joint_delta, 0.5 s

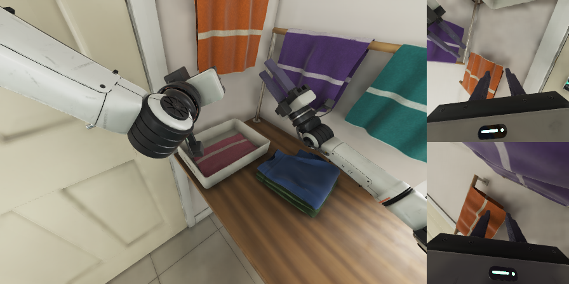R joints 46 39 -46 81 -143 -26 -88, 693 -171 293, 70 51 50, 57 2 -82, 44. L joints 137 14 -127 125 -149 74 -26, 565 29 314, 98 -13 -14, 6 90 -43, 44. Torso joints 271. Base. Head 0 42. Camera 154 0 466, 74 0 -67, 0 -100 0

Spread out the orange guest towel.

R555455448428524482482500 L468488485436477465491500 T501 B500500500 E499500
